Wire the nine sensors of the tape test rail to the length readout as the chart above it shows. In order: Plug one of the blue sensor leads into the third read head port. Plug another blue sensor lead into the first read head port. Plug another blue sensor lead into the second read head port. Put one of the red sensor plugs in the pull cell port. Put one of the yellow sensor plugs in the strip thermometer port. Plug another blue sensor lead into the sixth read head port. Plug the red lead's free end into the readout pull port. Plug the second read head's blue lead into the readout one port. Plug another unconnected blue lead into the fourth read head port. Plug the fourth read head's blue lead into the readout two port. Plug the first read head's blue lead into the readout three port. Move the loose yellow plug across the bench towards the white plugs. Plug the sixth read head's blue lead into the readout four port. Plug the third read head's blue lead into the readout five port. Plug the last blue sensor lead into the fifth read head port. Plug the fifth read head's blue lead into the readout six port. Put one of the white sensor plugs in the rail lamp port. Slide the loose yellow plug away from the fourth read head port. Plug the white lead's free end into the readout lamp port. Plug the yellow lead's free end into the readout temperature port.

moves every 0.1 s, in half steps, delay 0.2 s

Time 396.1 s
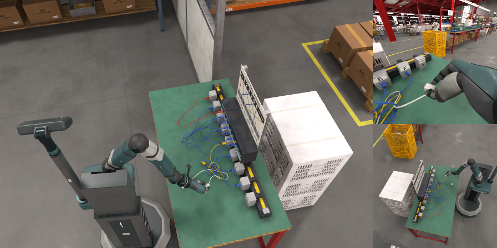C552 R519932466553574540561500421006t516532624i515560626m507545563e432817476

R500500500 B570495426
B569495428
B566496432
B562496437
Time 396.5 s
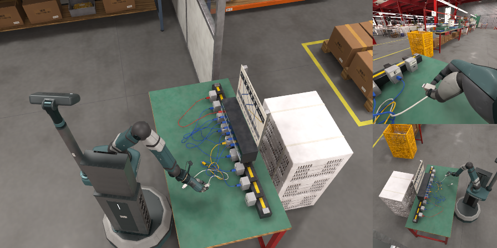C552 R518932466561574528542500409006t516532624i515560626m507545563e435817495

B556497442
B549497449
B540498459
B531498469
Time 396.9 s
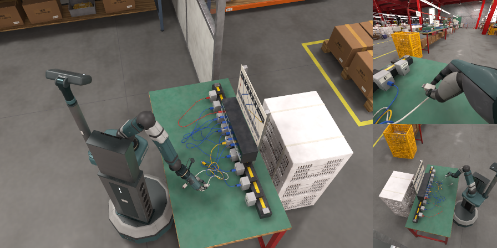C552 R517932467565575516525499403006t516532624i515560626m507545563e440817509

R500500500 B521499479
B511499489
R500500500
hold
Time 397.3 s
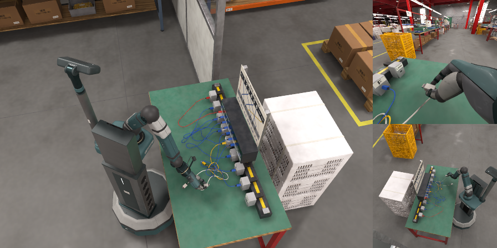C552 R517933468566574511517500401006t516532624i515560626m507545563e443817515

hold
hold
R504500499 B500500500
R519502488
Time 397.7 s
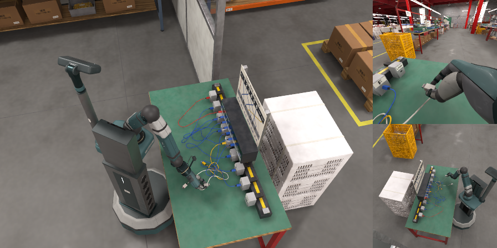C552 R517933468566574511517500401006t516532624i515560626m507545563e443817515

R539504477500498500500
R562508466
R577512456499496499500
R583516451t501510497i502488496
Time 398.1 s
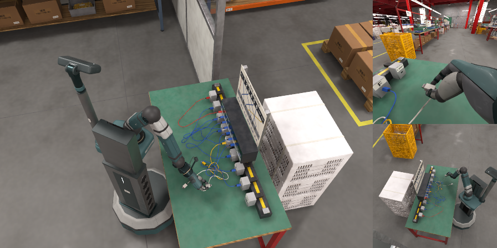C552 R525933464566574512518500402006t516532624i515560626m507545563e447821513

R583520451499496499500t501512496i502486495
R582524452t501515495i503484494
R580530454499498499500t501517494i503483493
R581538458499496499500t502519494i504481492
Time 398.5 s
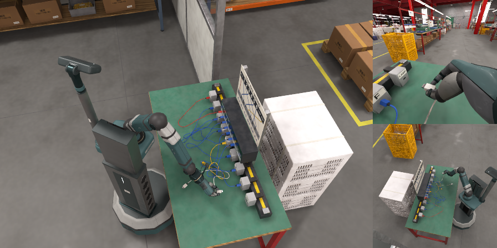C552 R543938455566574513520499402005t516532624i516560625m507545563e457831507

R578544466499496499500i504480492
R575550480499496499500t502519493i503480492
R568552493499494499500
R551544501
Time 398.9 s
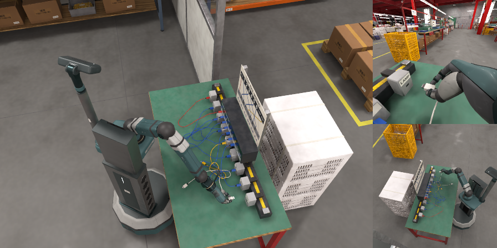C552 R558945448565574514523499403005t516532624i519559625m507545563e467846503

R534532504499496499500
R520518503
R513510502t502513496i502486495
R506506500t501508498i501491497
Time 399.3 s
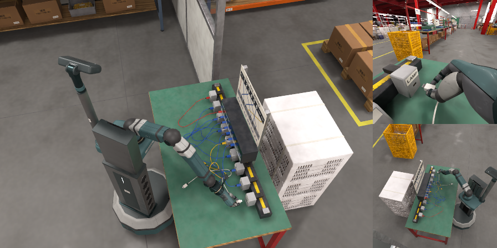C552 R568954449565574516526498404005t516532624i516559625m507545563e472856502

R503502500
hold
hold
hold
